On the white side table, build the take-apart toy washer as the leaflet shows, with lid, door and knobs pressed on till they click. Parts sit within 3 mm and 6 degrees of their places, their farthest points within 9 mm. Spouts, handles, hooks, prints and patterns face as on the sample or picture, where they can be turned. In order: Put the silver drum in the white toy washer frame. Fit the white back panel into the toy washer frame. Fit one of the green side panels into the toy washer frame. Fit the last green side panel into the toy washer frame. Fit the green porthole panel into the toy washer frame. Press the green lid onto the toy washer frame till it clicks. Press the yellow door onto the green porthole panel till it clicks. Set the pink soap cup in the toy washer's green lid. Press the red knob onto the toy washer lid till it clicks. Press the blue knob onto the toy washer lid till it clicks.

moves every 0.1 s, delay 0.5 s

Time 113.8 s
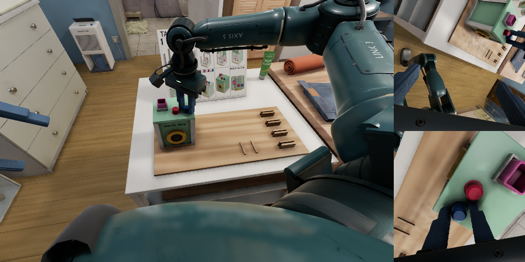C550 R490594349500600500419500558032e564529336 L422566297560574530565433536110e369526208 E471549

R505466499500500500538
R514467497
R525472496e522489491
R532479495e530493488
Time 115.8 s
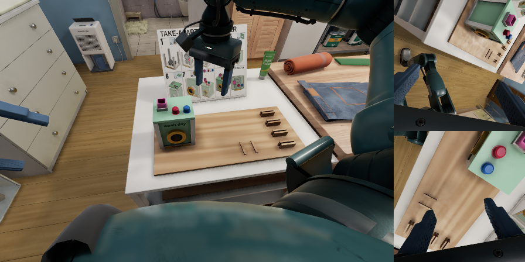C550 R508571346500600500419500558070e581523329 L422566297560574530565433536110e369526208 E471549

hold
hold
hold
hold
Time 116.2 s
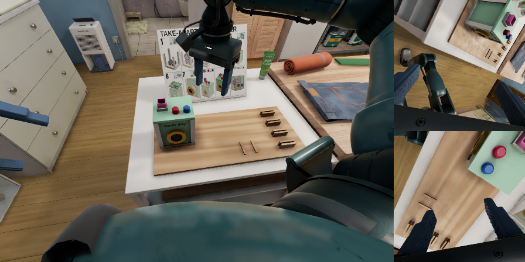C550 R508571346500600500419500558070e581523329 L422566297560574530565433536110e369526208 E471549

done
